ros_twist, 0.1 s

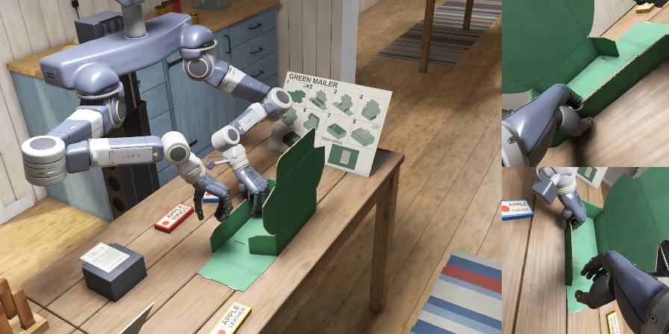R 398 -180 134, -6 -21 -98, 53 82 -21, 32, tips 15 24 125, 21 70 126, 4 71 126, -13 70 122, -27 72 109. L 396 22 25, 0 -5 -100, -100 10 0, 1, tips 15 -36 124, 21 -54 126, 4 -52 125, -13 -50 122, -28 -52 109. Base. Camera 1187 -1051 959, -51 70 -50, 82 56 -6

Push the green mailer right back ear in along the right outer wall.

right_twist: {linear: {x: 0.162, y: 0.103, z: 0.002}, angular: {x: 0.01, y: 0.00, z: 0.05}}
right_gripper: {position: 0.032}
right_thumb: {thumb_x: 0.000, thumb_y: 0.000, thumb_z: 0.000}
right_index: {index_x: 0.000, index_y: 0.000, index_z: 0.000}
right_middle: {middle_x: 0.000, middle_y: 0.000, middle_z: 0.000}
right_ring: {ring_x: 0.000, ring_y: 0.000, ring_z: 0.000}
right_little: {little_x: 0.000, little_y: 0.000, little_z: 0.000}
left_twist: {linear: {x: 0.095, y: 0.080, z: -0.001}, angular: {x: 0.00, y: 0.00, z: 0.00}}
left_gripper: {position: 0.000}
left_thumb: {thumb_x: 0.021, thumb_y: -0.131, thumb_z: -0.079}
left_index: {index_x: -0.010, index_y: 0.067, index_z: -0.044}
left_middle: {middle_x: 0.012, middle_y: 0.039, middle_z: -0.020}
left_ring: {ring_x: 0.000, ring_y: 0.000, ring_z: 0.000}
left_little: {little_x: 0.000, little_y: 0.000, little_z: 0.000}
cmd_vel: {linear: {x: 0.000, y: 0.000}, angular: {z: 0.00}}
